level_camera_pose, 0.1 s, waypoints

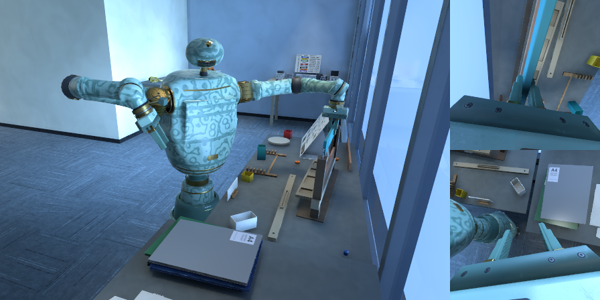R -215 362 1037, 47 88 3, 6 1 -100, 56. L 526 424 1412, -1 100 -2, -91 0 42, 12. Base. Camera 744, 1 35 94, 100 -2 0
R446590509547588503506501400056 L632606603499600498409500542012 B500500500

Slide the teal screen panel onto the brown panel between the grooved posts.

R446591509 L632608603499600498409500542000
